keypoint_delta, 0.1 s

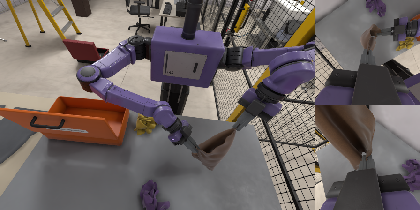R 183 579 231, 69 54 -48, -56 -2 -83, 5. L 293 411 249, -24 95 -21, -66 0 75, 3. Base. Camera 1657, 4 78 62, 100 -4 0

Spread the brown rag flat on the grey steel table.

R484481488486527519493528526 L508512486495500516495500505 B500500500
